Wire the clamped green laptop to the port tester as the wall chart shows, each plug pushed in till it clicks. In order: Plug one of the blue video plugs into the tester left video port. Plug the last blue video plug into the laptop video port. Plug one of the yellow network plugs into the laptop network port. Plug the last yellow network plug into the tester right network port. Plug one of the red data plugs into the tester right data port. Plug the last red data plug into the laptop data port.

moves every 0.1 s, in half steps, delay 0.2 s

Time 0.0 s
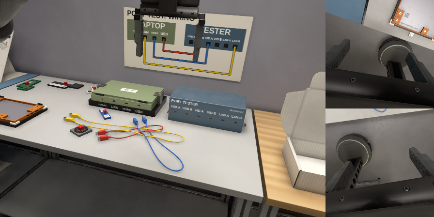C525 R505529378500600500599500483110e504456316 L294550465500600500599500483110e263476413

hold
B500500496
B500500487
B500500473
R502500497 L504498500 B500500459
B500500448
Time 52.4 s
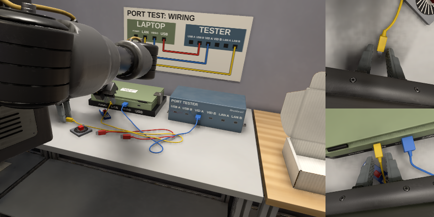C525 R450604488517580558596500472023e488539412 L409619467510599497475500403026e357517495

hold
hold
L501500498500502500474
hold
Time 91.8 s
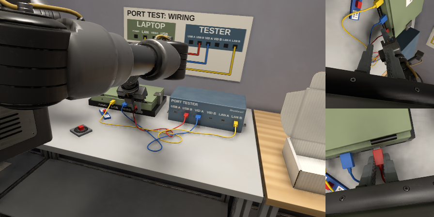C525 R480610484514588546596500472015e507536405 L443579468563570533558429541026e371492490

R502500508
R503500509
R504500512
R505500515
R505500515e499492502
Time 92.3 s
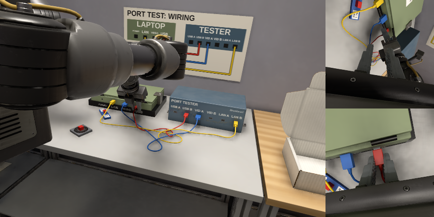C525 R480611484514588546596500472015e506536405 L443579468563570533558429541026e371492490

R505500515
hold
hold
R503500507
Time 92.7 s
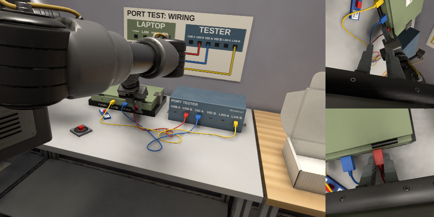C525 R481611485514588546596500472015e506535405 L443579468563570533558429541026e371492490

R502500501
R499500497
R499500494502500501500
hold
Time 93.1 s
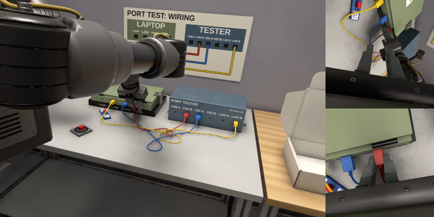C525 R481611485514588546596500472015e507535405 L443579469563570533558429541026e371492490

hold
R499500494500500500514
R499500494500500500510
hold
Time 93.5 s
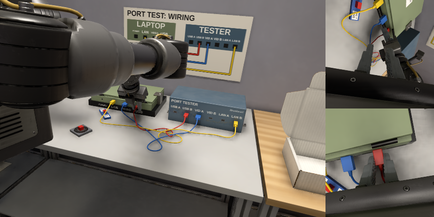C525 R481611485514587547596500472016e507536405 L443579469563570533558429541026e370492490

hold
hold
hold
R498498499
